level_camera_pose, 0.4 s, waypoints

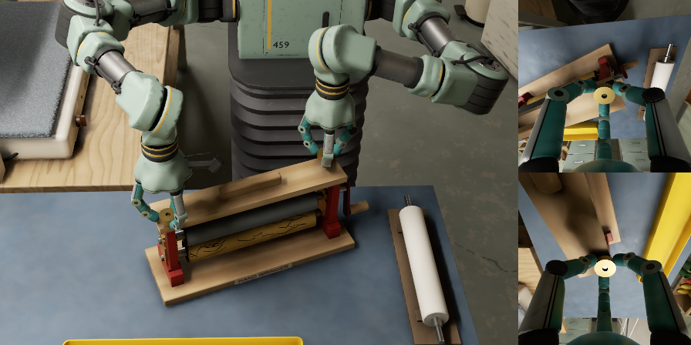R -154 950 906, 0 100 0, -44 0 -90, 28, tips 0 -21 146, 20 11 147, -20 10 147. L 135 950 1070, 0 100 0, 89 0 46, 28, tips 0 22 146, 21 -10 147, -18 -11 146. Base. Camera 1148, 0 68 73, 100 -1 0
R462738476500600500456500410028t500500500i500500500m500500500 L534738518500600500589500546028t500500500i500500500m500500500 B500500500

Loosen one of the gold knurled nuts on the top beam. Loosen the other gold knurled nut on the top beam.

R462737476500600500403500476043t500492500i505503499m493505500 L534737517500600500592500461042t500507500i505495500m493497500
